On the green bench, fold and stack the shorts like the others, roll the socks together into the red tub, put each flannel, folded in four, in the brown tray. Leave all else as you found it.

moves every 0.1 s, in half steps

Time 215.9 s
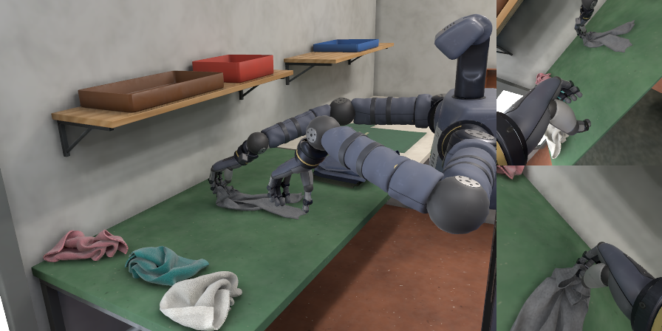C519 R466652628481598505405480524000t515552619i521562626m502557624r488553622l472555609e574593644 L524616511500600500565500424052t515487624i521420625m504420625r487419622l473417609e585586429

hold
hold
R500502500
hold
hold
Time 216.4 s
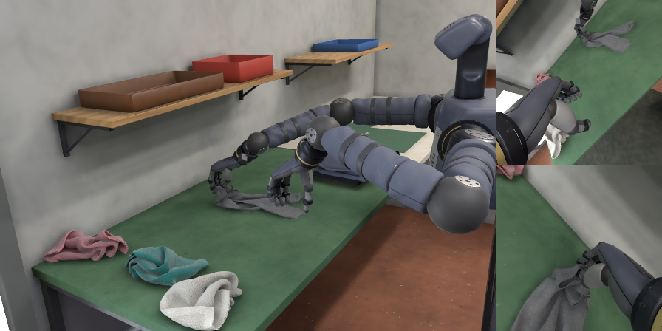C519 R466652628480598505405479524000t515552619i521562626m502557624r488553622l472555609e574594644 L524616511500600500565500424052t515487624i521420625m504420625r487419622l473417609e585586429

R502496498501504506500
R506490499504506511500
R511488498505506513500e509476523
R511486498505506515500e512474521
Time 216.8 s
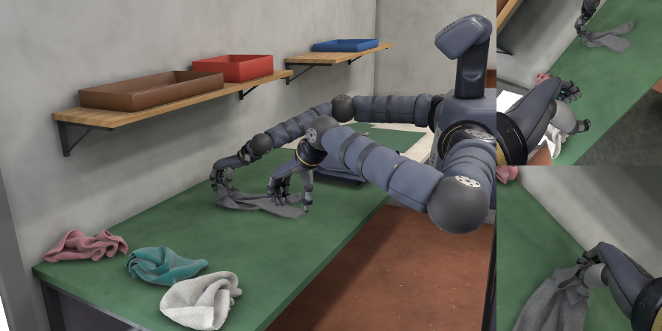C519 R467650628472596509408471527000t515552619i521562626m502557624r488553622l472555609e575591647 L524616511500600500565500424052t515487624i521420625m504420625r487419622l473417609e585586429

R513488497504506517500
R513492497504506517500
R515496495506508518500
R518500494506508520500
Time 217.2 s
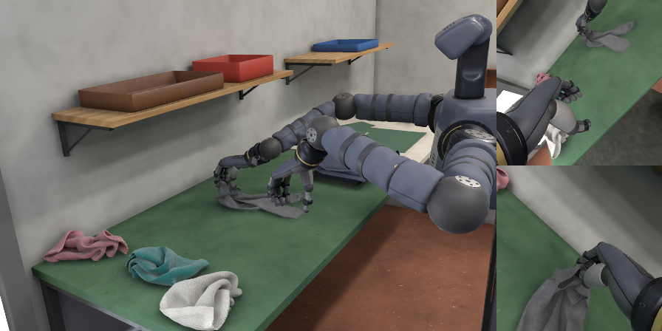C519 R470647628462592513413460530000t515552619i521562626m502557624r488553622l472555609e577590651 L524616511500600500565500424052t515487624i521420625m504420625r487419622l473417609e585586429

R520502492508508520500
R523504491508508520500
R525504489510508521500
R525504489510508521500e503510505
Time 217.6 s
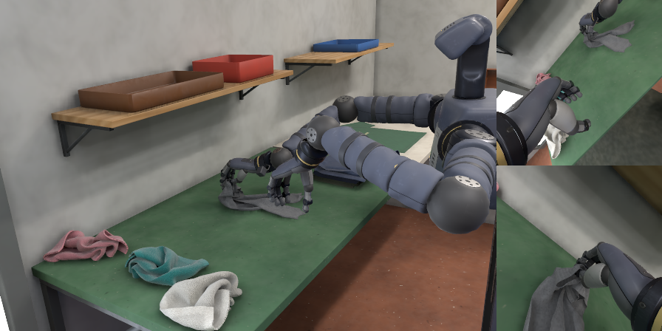C519 R475647626448582522424443532000t515552619i521562626m502557624r488553622l472555609e579593653 L524616511500600500565500424052t515487624i521420625m504420625r487419622l473417609e585586429

R523504487508506520500e500504500
R523506487508506520500
R523510489508506520500
R521516490508506518500
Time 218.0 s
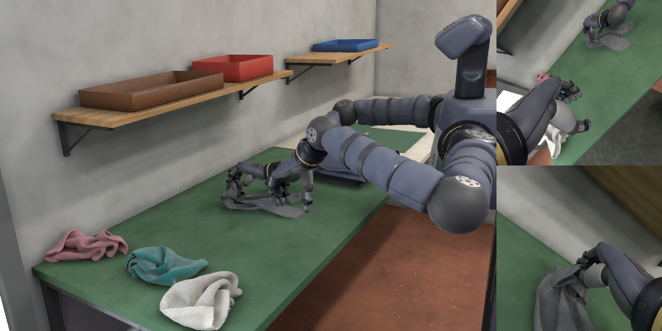C519 R480648624437572529435431531000t515552619i521562626m502557624r488553622l472555609e579597653 L524616511500600500565500424052t515487624i521420625m504420625r487419622l473417609e585586429

R516516491509504516500
R516520491509504514500
R516520493507504514500
R514518493506504512500
